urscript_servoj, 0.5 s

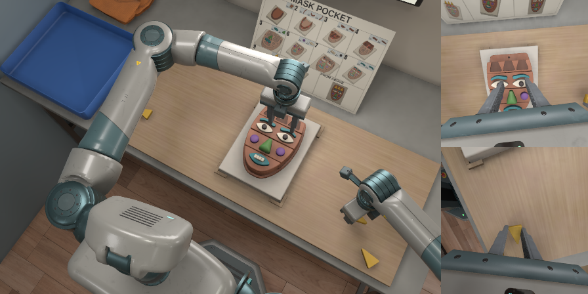R joints 74 63 -85 127 -101 87 0, 464 -319 65, 0 1 -100, 90 -44 0, 35. L joints 94 14 -96 94 93 -85 -96, 589 -17 146, 0 0 -100, 8 -100 0, 58. Torso joints 692. Base. Camera 66 -211 1264, 30 26 -92, 51 -86 -8
servoj([1.2971, 1.0971, -1.4852, 2.2223, -1.7666, 1.5170, 0.0070]) # right
rq_move(185) # right
servoj([1.6409, 0.2437, -1.6703, 1.6448, 1.6263, -1.4808, -1.6695]) # left
rq_move(139) # left
set_torso([0.692])
set_base([0.000, 0.000, 0.0000])

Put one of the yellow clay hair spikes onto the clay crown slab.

servoj([1.4468, 0.7142, -1.4734, 2.0502, -1.6485, 1.6291, -0.4531]) # right
rq_move(197) # right
servoj([1.6581, 0.6235, -1.6979, 1.9857, 1.6032, -1.4693, -1.0642]) # left
rq_move(145) # left
set_base([0.000, 0.000, -0.0005])
